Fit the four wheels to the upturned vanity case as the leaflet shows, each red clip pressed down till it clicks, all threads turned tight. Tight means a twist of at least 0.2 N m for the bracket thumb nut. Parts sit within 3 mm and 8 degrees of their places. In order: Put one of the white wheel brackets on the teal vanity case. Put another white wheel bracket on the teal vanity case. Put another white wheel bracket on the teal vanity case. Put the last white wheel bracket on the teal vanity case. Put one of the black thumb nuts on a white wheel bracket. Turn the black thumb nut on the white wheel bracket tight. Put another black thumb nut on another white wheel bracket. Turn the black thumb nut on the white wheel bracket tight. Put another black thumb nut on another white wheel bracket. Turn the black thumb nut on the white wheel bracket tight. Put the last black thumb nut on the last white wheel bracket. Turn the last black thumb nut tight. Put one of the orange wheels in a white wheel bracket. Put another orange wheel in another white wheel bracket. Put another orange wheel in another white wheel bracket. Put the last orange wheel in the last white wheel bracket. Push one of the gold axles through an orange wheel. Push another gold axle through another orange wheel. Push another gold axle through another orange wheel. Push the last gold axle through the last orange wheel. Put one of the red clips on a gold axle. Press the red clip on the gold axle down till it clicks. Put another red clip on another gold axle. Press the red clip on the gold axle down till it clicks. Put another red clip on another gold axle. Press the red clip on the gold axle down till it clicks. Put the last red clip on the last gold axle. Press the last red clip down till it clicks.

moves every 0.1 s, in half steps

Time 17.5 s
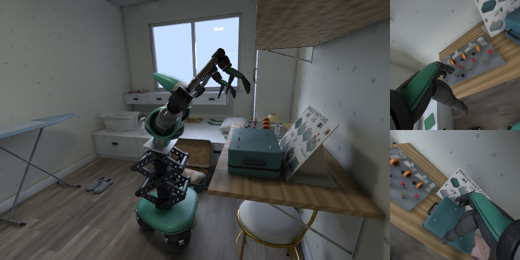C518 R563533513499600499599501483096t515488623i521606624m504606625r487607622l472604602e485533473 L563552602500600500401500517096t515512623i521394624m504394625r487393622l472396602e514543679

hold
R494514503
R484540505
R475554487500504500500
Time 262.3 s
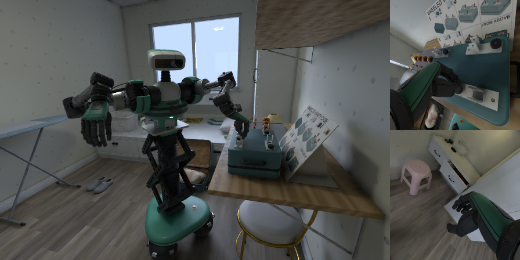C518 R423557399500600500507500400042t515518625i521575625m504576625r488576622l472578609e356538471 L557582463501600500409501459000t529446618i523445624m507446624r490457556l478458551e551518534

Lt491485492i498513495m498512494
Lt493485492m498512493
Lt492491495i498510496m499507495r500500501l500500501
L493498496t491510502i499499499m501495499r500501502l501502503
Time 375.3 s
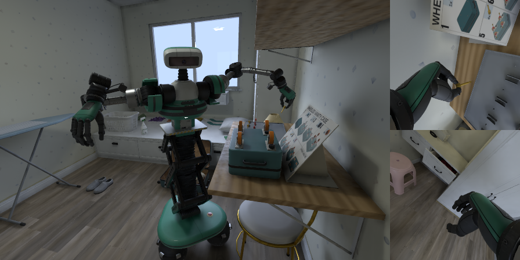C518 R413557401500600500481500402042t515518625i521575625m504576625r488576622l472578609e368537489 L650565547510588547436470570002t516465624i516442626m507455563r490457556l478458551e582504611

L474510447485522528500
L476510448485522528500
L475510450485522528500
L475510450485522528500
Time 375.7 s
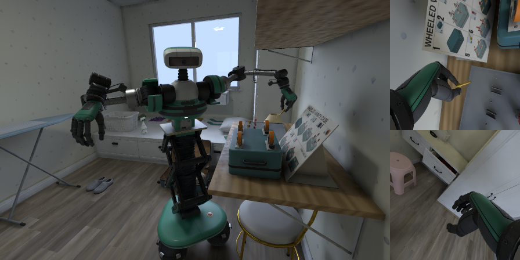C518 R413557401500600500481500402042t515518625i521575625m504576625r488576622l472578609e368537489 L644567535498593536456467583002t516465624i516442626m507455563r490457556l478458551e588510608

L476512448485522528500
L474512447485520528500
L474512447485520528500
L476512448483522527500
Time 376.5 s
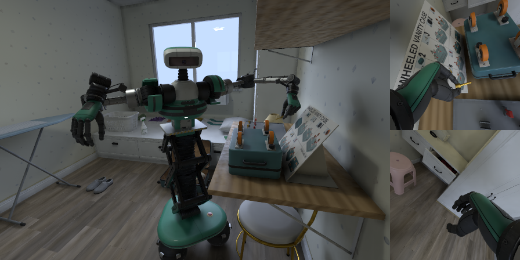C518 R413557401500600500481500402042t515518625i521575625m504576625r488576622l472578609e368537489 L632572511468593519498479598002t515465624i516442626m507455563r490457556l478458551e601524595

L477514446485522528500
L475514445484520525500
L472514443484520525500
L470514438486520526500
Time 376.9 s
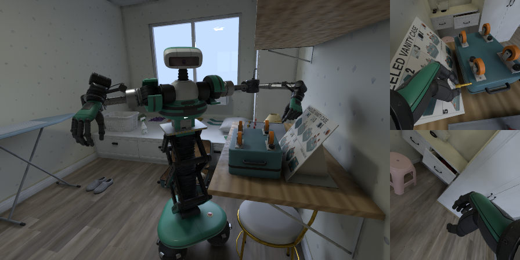C518 R413557401500600500481500402042t515518625i521575625m504576625r488576622l472578609e368537489 L626575499452587515517493598002t514465624i517443625m507455563r490457556l478458551e607533583

L474514440489516519500
L476512448494508511500
L483506468
L492500489499500502500t503486496
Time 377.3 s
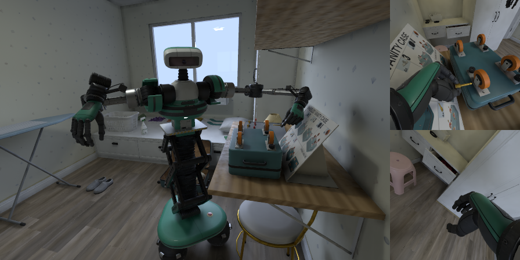C518 R413557401500600500481500402042t515518625i521575625m504576625r488576622l472578609e368537489 L620578488445582515525500597002t514465624i517443625m507455563r490457556l478458551e609539574

L498498499
hold
hold
hold
hold
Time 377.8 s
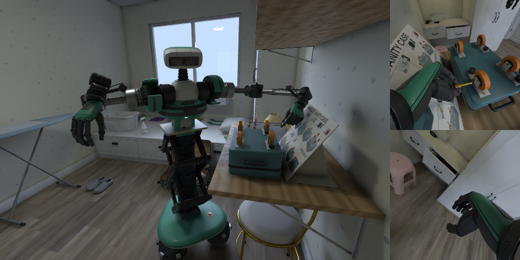C518 R413557401500600500481500402042t515518625i521575625m504576625r488576622l472578609e368537489 L620577488445582514525500597002t515466624i517443625m507455563r490457556l478458551e609539573

hold
L496500503
L494502503500496500500
L491502504500494500500
L488500505499494502500
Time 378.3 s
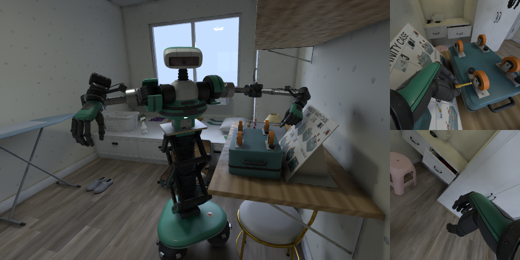C518 R413557401500600500481500402042t515518625i521575625m504576625r488576622l472578609e368537489 L619578488444582513522500597002t515466624i517443625m507455563r490457556l478458551e608538576

L488500505501494503500t503485495i501514495
L489500503
L489498503500498500500
L490500501
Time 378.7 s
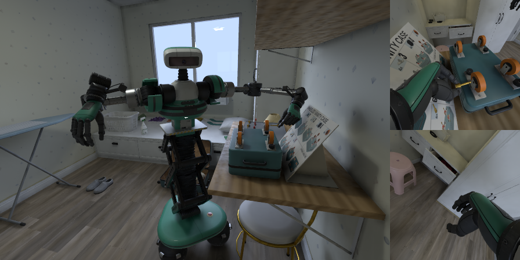C518 R413557401500600500481500402042t515518625i521575625m504576625r488576622l472578609e368537489 L617578489443582511520500598002t516465624i516442626m507455563r490457556l478458551e608536579

L493502501
L495502502
L495502502
L495502502
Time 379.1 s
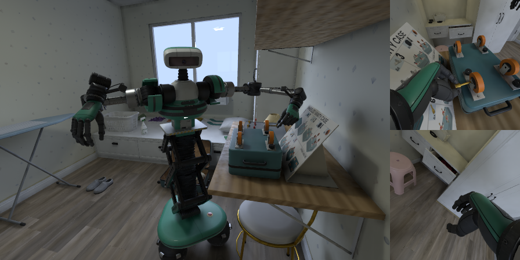C518 R413557401500600500481500402042t515518625i521575625m504576625r488576622l472578609e368537489 L615578489443582511519500598002t516465624i516442626m507455563r490457556l478458551e608536580

L493500501
L490498501
L497498501
hold
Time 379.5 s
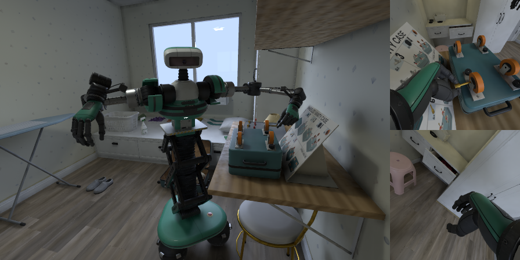C518 R413557401500600500481500402042t515518625i521575625m504576625r488576622l472578609e368537489 L615578489443582511519500598002t515465624i516442626m507455563r490457556l478458551e608536580

hold
hold
hold
hold
L511498497
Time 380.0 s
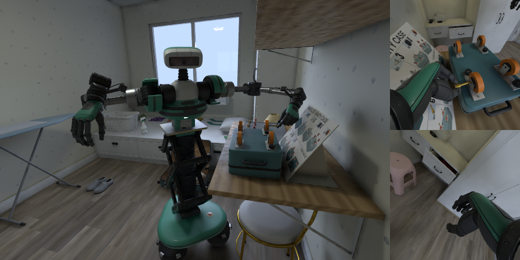C518 R413557401500600500481500402042t515518625i521575625m504576625r488576622l472578609e368537489 L615578489443582511519500598002t515465624i516442626m507455563r490457556l478458551e608536580

L522498494
L527498492
L524500493
hold
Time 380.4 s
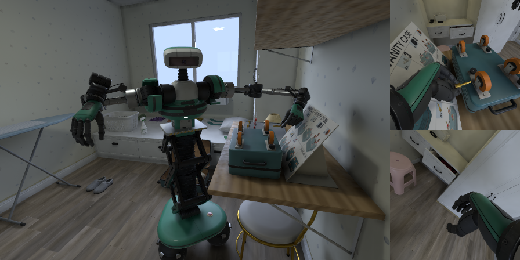C518 R413557401500600500481500402042t515518625i521575625m504576625r488576622l472578609e368537489 L620578488443582511519500598002t516465624i516442626m507455563r490457556l478458551e608538576

L504500500
hold
hold
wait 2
Lt501486495
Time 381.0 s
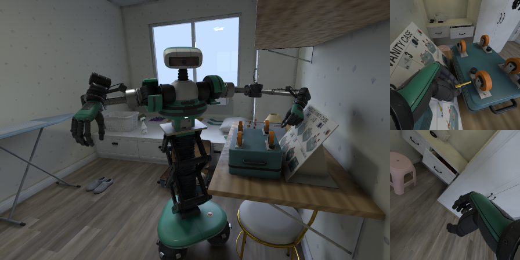C518 R413557401500600500481500402042t515518625i521575625m504576625r488576622l472578609e368537489 L621578488443582511519500598002t516465624i516442626m507455563r490457556l478458551e609539575

hold
hold
L497498501500502500500
L493498501500506500500
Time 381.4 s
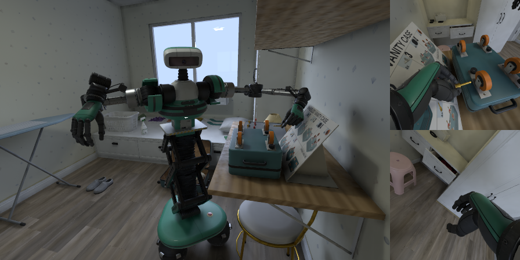C518 R413557401500600500481500402042t515518625i521575625m504576625r488576622l472578609e368537489 L621578488443582512520500598002t516465624i516442626m507455563r490457556l478458551e609539575

L490498501500508500500
L489498503500508500500
L489498503499508502500
L489496503501508503500
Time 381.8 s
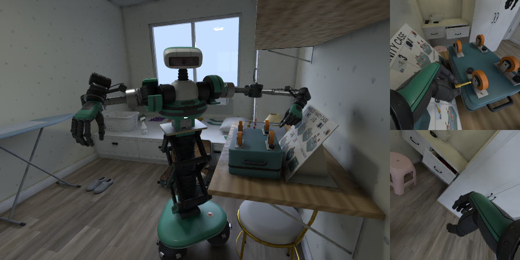C518 R413557401500600500481500402042t515518625i521575625m504576625r488576622l472578609e368537489 L618578488444582515526500597002t516465624i516442626m507455563r490457556l478458551e609539574

L489498503
L489498503
L489500503
L492500502
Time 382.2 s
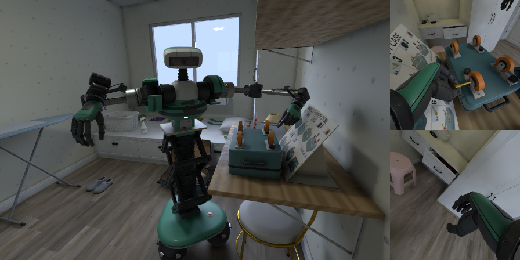C518 R413557401500600500481500402042t515518625i521575625m504576625r488576622l472578609e368537489 L616578489444581516528500596002t516465624i516442626m507455563r490457556l478458551e609539575

L495502502
L496502500
L496502500
L495500502
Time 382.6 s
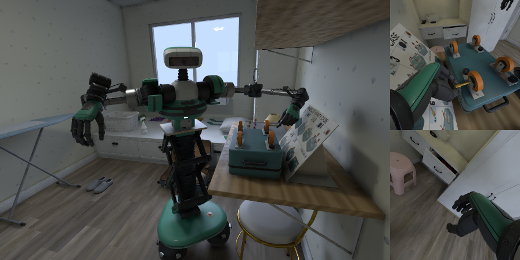C518 R413557401500600500481500402042t515518625i521575625m504576625r488576622l472578609e368537489 L615578489444581516528500596002t515465624i516442626m507455563r490457556l478458551e608538576

L494498503
L492498502
L490498501
L489498503
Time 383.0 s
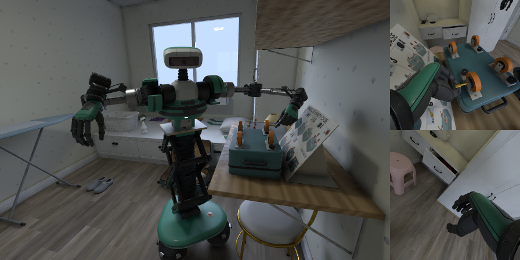C518 R413557401500600500481500402042t515518625i521575625m504576625r488576622l472578609e368537489 L613578490444581516528500596002t515465624i516442626m507455563r490457556l478458551e608537577

L489500503
L489500503
L489498503
L489498503
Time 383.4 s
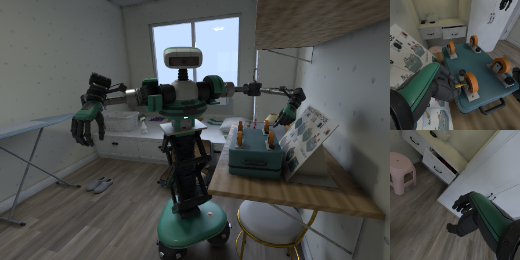C518 R413557401500600500481500402042t515518625i521575625m504576625r488576622l472578609e368537489 L611578490444581516528500596002t515465624i516442626m507455563r490457556l478458551e608536579

L489500503
L489500503
L488498505
L488498505
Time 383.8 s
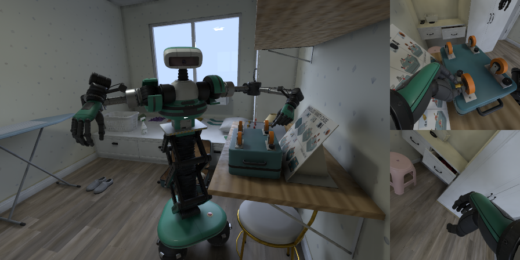C518 R413557401500600500481500402042t515518625i521575625m504576625r488576622l472578609e368537489 L608578491444581516528500596002t515465624i516442626m507455563r490457556l478458551e607535581

L489498503
L489500503
L492500502
hold
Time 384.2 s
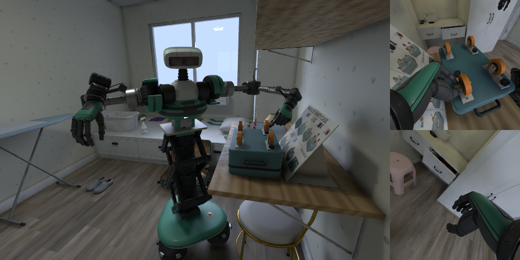C518 R413557401500600500481500402042t515518625i521575625m504576625r488576622l472578609e368537489 L606578492444581516527500596002t515465624i516442626m507455563r490457556l478458551e607534582

hold
hold
hold
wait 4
Lt501491497i502511496
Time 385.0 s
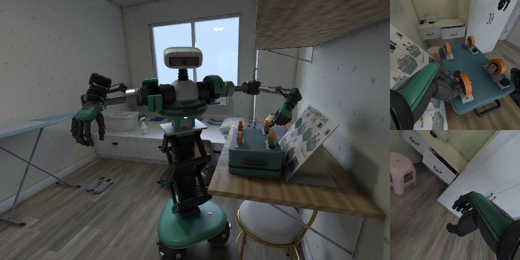C518 R413557401500600500481500402042t515518625i521575625m504576625r488576622l472578609e368537489 L606578492444581516527500596002t515465624i516442626m507455563r490457556l478458551e607534582

Lt500497499i500503499
Lt500501500i500499500
Lt500501500i500499500
Lt501501500i500498500
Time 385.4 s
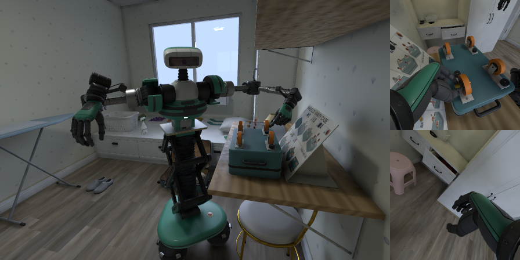C518 R413557401500600500481500402042t515518625i521575625m504576625r488576622l472578609e368537489 L606578492444581516528500596004t514467624i516440626m507455563r490457556l478458551e607534582

Lt501502500i500498500
Lt500506500i499493500m500500502r500501502l500501501
Li499492499m500502504r500502504l501502503
Lt500503500i499495499m500503505r500503505l501502506
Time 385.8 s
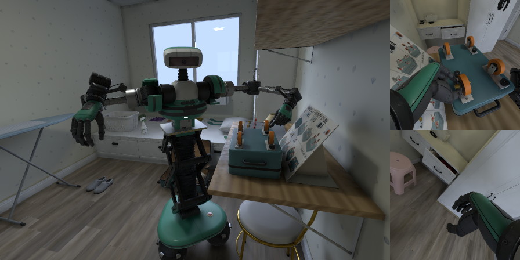C518 R413557401500600500481500402042t515518625i521575625m504576625r488576622l472578609e368537489 L606578492443581516528500596012t515472624i515434625m507456565r490458558l478459552e607534582

Li500499500m500501506r500501506l500500504
L503496499l500500502
L514480496m500499504r500500504l500500502
L529468497501500498500t500502500i500499500m499499503r500500502
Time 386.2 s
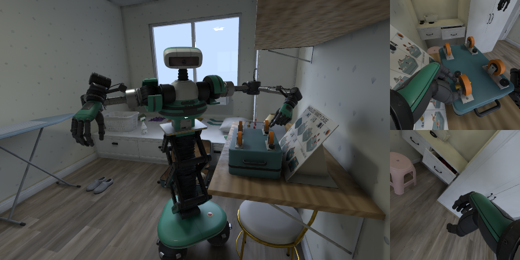C518 R413557401500600500481500402042t515518625i521575625m504576625r488576622l472578609e368537489 L607577492443581516528500596013t515473624i515433626m507457571r490459563l478460556e607534582

L549476515506494497500i500499500r500500502
L560488535510488494500m500500502l501500501
L553500549518482492500
L536504556524476490500i500501500m500500501
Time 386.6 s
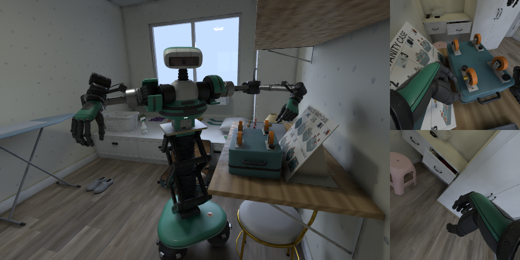C518 R413557401500600500481500402042t515518625i521575625m504576625r488576622l472578609e368537489 L618573496445582517521494598015t515474624i515432626m506457574r490459566l479460558e607533583

L523506554525474488500l500501501
L518506551525474488500
L515508547525474488500
L514510549526474489500
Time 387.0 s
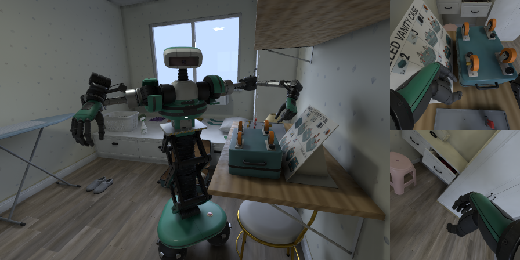C518 R413557401500600500481500402042t515518625i521575625m504576625r488576622l472578609e368537489 L623575509448582523498472596015t515474624i515432626m506457574r490459566l478461559e603526592

L513510551526474489500
L512508550525474488500
L510508549525474488500e480476528
L510510549525474488500
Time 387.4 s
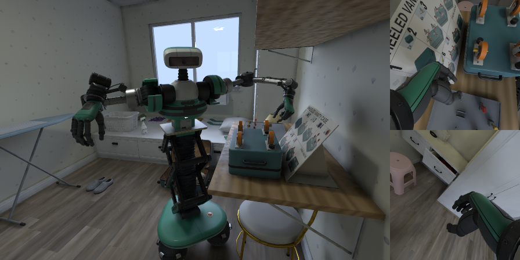C518 R413557401500600500481500402042t515518625i521575625m504576625r488576622l472578609e368537489 L626577521449582528477456587015t515474624i515432626m506457574r490459566l478461559e599520598

L509510550525474488500
L509510550526474489500
L507510549526472489500
L507510549525474488500
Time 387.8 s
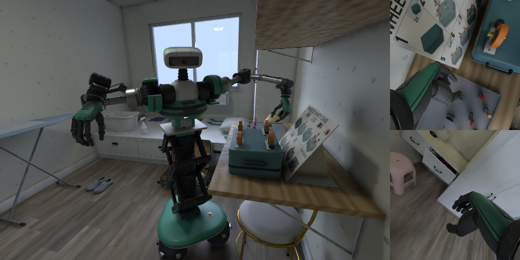C518 R413557401500600500481500402042t515518625i521575625m504576625r488576622l472578609e368537489 L628580532449580533456443570015t515474624i515432626m506457574r490459566l478461559e595514602

L506510551525474488500
L507510549525474488500
L507510549525474488500
L504510550525474488500
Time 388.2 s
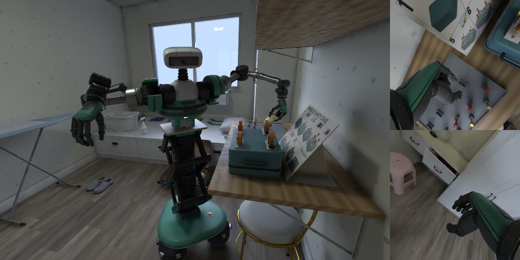C518 R413557401500600500481500402042t515518625i521575625m504576625r488576622l472578609e368537489 L629582543449577537440437548015t515474624i515432626m506457574r490459566l478461559e591508604

L504510550526474489500
L504510550526474489500
L504512550525474488500
L502512551524474490500
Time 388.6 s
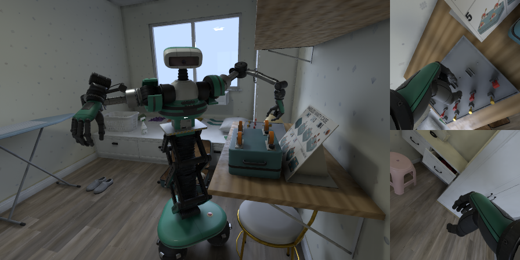C518 R413557401500600500481500402042t515518625i521575625m504576625r488576622l472578609e368537489 L630584555447574541427435522015t515474624i515432626m506457574r490459566l478461559e588503604

L502512551525474491500
L502510551526474489500
L502510551525474488500
L502512551525474488500
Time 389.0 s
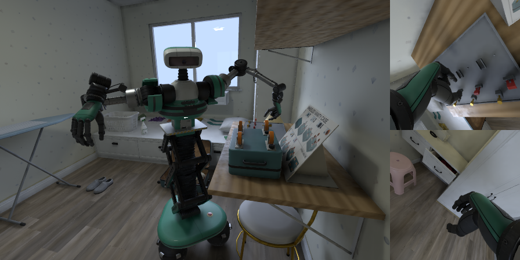C518 R413557401500600500481500402042t515518625i521575625m504576625r488576622l472578609e368537489 L630586565444570544421438498015t515474624i515432626m506457574r490459566l478461559e587499602

L500512550525474488500
L498512549525474488500
L497512551526474489500
L499512552526474489500
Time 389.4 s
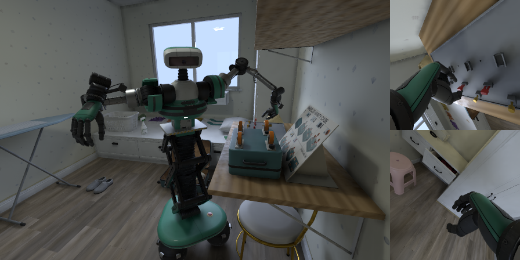C518 R413557401500600500481500402042t515518625i521575625m504576625r488576622l472578609e368537489 L629589576441567545420448471015t515474624i515432626m506457574r490459566l478461559e588497600

L499512552525474488500
L497512551525474488500
L495512552525474488500
L493512551524474490500
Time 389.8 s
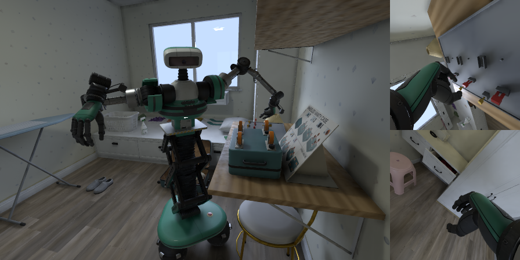C518 R413557401500600500481500402042t515518625i521575625m504576625r488576622l472578609e368537489 L628592589436563545425464444015t515474624i515432626m506457574r490459566l478461559e590497597

L493512551525474491500
L493510551526474489500
L490512552525474488500
L485512553525474488500
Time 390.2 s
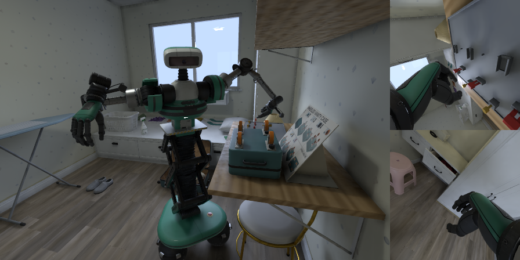C518 R413557401500600500481500402042t515518625i521575625m504576625r488576622l472578609e368537489 L626595600432559543437482425015t515474624i515432626m506457574r490459566l478461559e593499594

L477514558524474490500
L469514561521478491500
L460510549515486494500
L459506533508492498500
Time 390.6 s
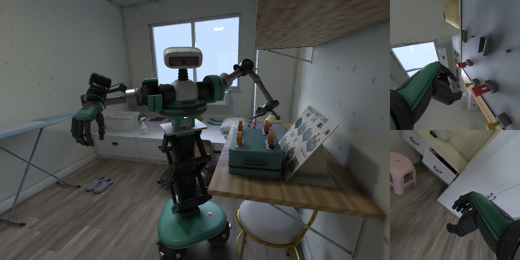C518 R413557401500600500481500402042t515518625i521575625m504576625r488576622l472578609e368537489 L619597613429557541449498414015t515474624i515432626m506457574r490459566l478461559e594499593

L475502516
L491500504
hold
L501500498500500500500
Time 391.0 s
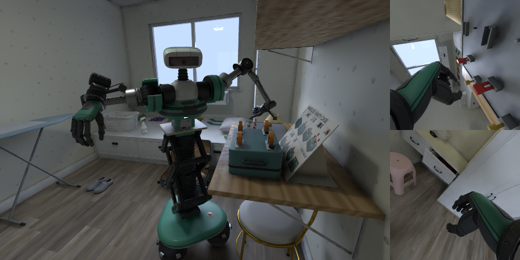C518 R413557401500600500481500402042t515518625i521575625m504576625r488576622l472578609e368537489 L616598615429557541450500413015t515474624i515432626m506457574r490459566l478461559e593498593

hold
hold
hold
L502504508
L502512517501500498500
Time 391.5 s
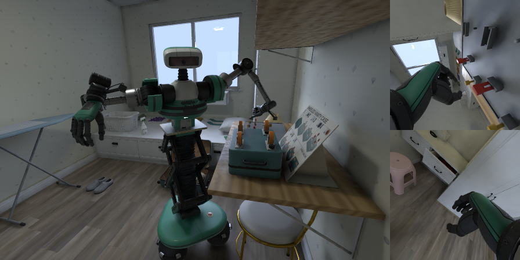C518 R413557401500600500481500402042t515518625i521575625m504576625r488576622l472578609e368537489 L616598615429557541450500413015t515474624i515432626m506457574r490459566l478461559e593498593

L495528518
L488538514
L486534508
L490526506
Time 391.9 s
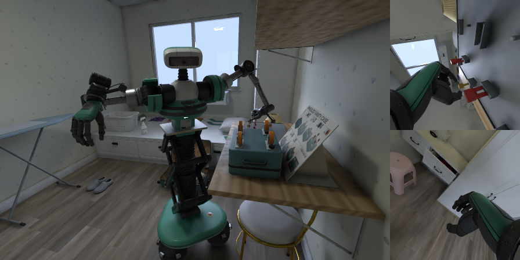C518 R413557401500600500481500402042t515518625i521575625m504576625r488576622l472578609e368537489 L614605618429557541450500413015t515474624i515432626m506457574r490459566l478461559e595502593

L495514502
hold
hold
Lt500498500i500503500
Lt500496500i500506500
